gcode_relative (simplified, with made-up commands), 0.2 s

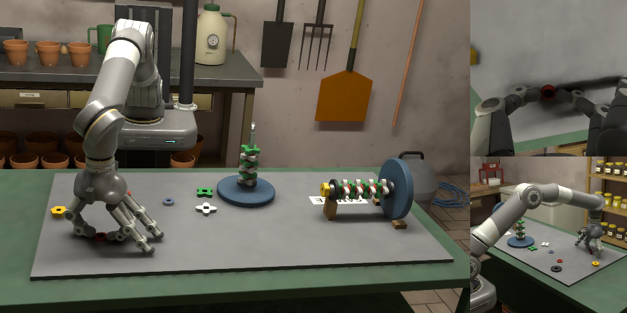R 750 -97 16, 0 0 -100, 31 95 0, 25, tips 0 -25 158, 30 125 157, 0 23 160, -30 121 160. Base. Camera 1807 -28 713, -89 19 -41, 16 98 9

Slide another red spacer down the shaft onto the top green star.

G91 G1 X0.0 Y0.0 Z0.0 A0.0 B0.0 C0.0 S23.0
M100 (thumb) 0.0 -2.6 -1.4
M100 (index) 0.0 -1.8 2.0
M100 (middle) 0.0 -0.3 -1.8
M100 (ring) 0.0 -2.0 1.8
